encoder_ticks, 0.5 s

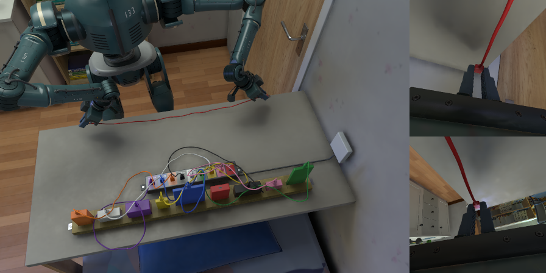R joints 99 26 -121 127 93 -103 24, 279 -222 65, -11 -66 -75, 97 -23 6, 10. L joints 98 74 -119 114 48 -94 -49, 401 489 64, 11 66 -74, -99 11 -5, 14. Torso joints 408. Base. Camera 1084 -27 1052, -50 19 -85, 35 94 0
3173,2348,669,3495,3109,875,2317,10,3161,2887,692,3347,2595,981,1493,14,408,0,0,2048

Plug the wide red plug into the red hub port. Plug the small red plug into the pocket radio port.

3415,2426,744,3488,3264,893,2324,0,3299,2888,831,3279,2802,904,1484,0,407,0,0,2048
